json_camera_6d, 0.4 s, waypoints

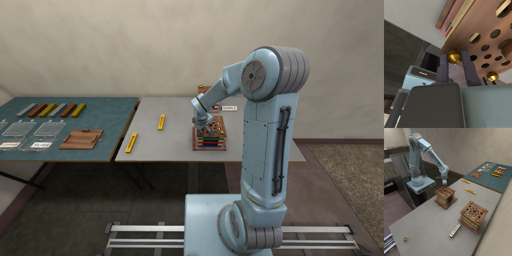R 43 25 712, 0 66 75, 70 -53 48, 24. Base. Camera 712, 0 -66 -75
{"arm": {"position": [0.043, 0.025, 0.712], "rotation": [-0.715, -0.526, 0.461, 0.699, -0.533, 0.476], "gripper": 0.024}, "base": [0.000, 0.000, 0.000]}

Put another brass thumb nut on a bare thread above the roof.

{"arm": {"position": [0.039, 0.018, 0.718], "rotation": [0.142, -0.738, 0.660, 0.990, 0.105, -0.095], "gripper": 0.015}, "base": [0.000, 0.000, 0.000]}
